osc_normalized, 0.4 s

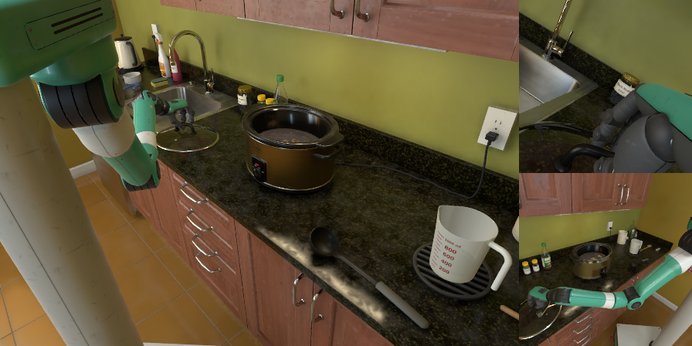R 853 89 71, 32 -10 -94, 78 -53 32, 3, tips 22 43 152, 38 64 153, 7 69 155. Camera -511 -383 718, 83 10 -55, 8 -100 -6

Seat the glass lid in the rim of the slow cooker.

[0.002, 0.000, 0.020, 0.000, 0.000, 0.000, 1.00, 0.000, 0.000, 0.000, 0.004, 0.010, 0.006, 0.000, 0.000, 0.000]
